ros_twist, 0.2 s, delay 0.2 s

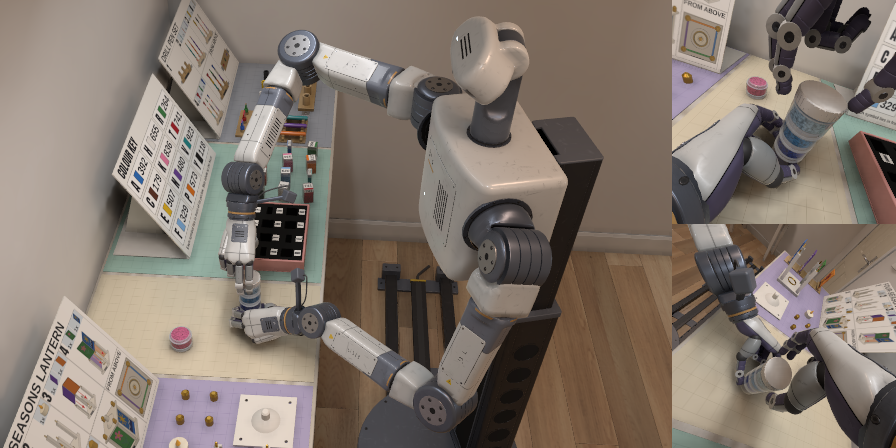R 492 -127 934, 0 -1 -100, 25 97 -1, 61, tips 15 9 124, 24 85 125, 7 85 125, -10 41 66, -21 39 60. L 490 -122 823, 15 -78 -60, -98 -19 0, 43, tips 15 -16 124, 24 -74 125, 7 -75 125, -10 -41 57, -22 -42 52. Base. Camera 574 1041 2192, -17 -71 -69, -98 20 3

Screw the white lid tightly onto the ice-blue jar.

right_twist: {linear: {x: -0.001, y: -0.001, z: 0.004}, angular: {x: 0.03, y: 0.01, z: 1.86}}
right_gripper: {position: 0.062}
right_thumb: {thumb_x: 0.000, thumb_y: 0.000, thumb_z: 0.000}
right_index: {index_x: 0.000, index_y: 0.000, index_z: 0.000}
right_middle: {middle_x: 0.000, middle_y: 0.000, middle_z: 0.000}
right_ring: {ring_x: 0.000, ring_y: 0.000, ring_z: 0.000}
right_little: {little_x: 0.000, little_y: 0.000, little_z: 0.000}
left_twist: {linear: {x: 0.000, y: 0.000, z: 0.000}, angular: {x: 0.00, y: 0.00, z: 0.00}}
left_gripper: {position: 0.028}
left_thumb: {thumb_x: 0.000, thumb_y: 0.000, thumb_z: 0.000}
left_index: {index_x: 0.000, index_y: 0.000, index_z: 0.000}
left_middle: {middle_x: 0.000, middle_y: 0.000, middle_z: 0.000}
left_ring: {ring_x: 0.000, ring_y: 0.000, ring_z: 0.000}
left_little: {little_x: 0.000, little_y: 0.000, little_z: 0.000}
cmd_vel: {linear: {x: 0.000, y: 0.000}, angular: {z: 0.00}}
